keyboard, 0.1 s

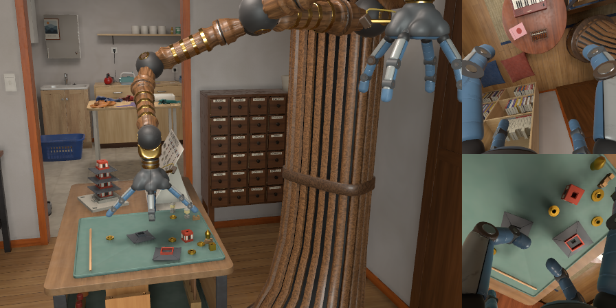R -268 612 1484, 0 100 1, 13 1 -99, 44, tips 0 -32 163, 146 0 157, 0 32 162, -146 0 157. L 392 114 1005, 0 100 0, -72 0 70, 195, tips 0 110 179, 110 0 179, 0 -110 179, -110 0 179. Base. Camera 721, 0 25 97, 100 -1 0

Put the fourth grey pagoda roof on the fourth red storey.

R> d11 f6 s17 e1 x1
